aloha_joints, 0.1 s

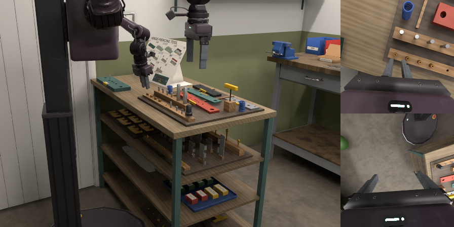R joints 10 126 0 128 -74 34 130, 339 -370 1156, 0 0 -100, 0 100 0, 110. L joints 86 80 -117 133 -65 -37 -16, 323 320 903, 21 16 -96, 44 -90 -5, 22. Torso joints 801. Base. Camera -51 -1410 1361, 27 91 -33, 96 -28 1
[1.501, 1.390, -2.045, 2.319, -1.140, -0.640, -0.275, 0.20, 0.169, 2.205, 0.001, 2.232, -1.294, 0.600, 2.263, 1.00, 0.801, 0.000, 0.000, 0.000]

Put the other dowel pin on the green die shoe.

[1.534, 1.126, -2.021, 2.266, -1.229, -0.514, -0.077, 0.20, 0.174, 2.202, -0.003, 2.235, -1.295, 0.598, 2.263, 1.00, 0.802, 0.000, 0.000, 0.000]
